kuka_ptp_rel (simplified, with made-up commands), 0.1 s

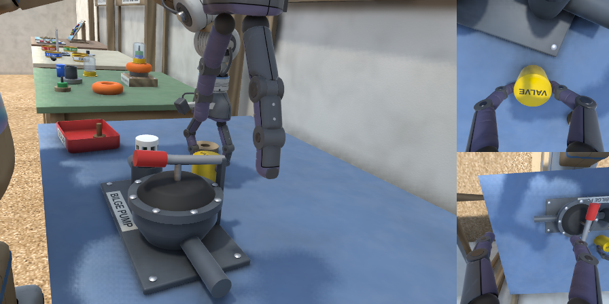R joints 150 28 -117 113 -73 46 80, 334 -227 221, 0 0 -100, 0 100 0, 126, tips 0 -74 146, 0 74 147. L joints 117 0 -126 78 -59 31 105, 450 112 44, 0 0 -100, -44 90 0, 51, tips 0 34 146, 0 -34 146. Torso joints 415. Base. Camera 210 -495 305, 40 85 -34, 91 -39 10

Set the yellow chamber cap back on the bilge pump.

L: GRIP(35.7)
L: SET_thumb({thumb_x 0.0, thumb_y -1.6, thumb_z -0.7})
L: SET_index({index_x 0.0, index_y 1.5, index_z -1.2})
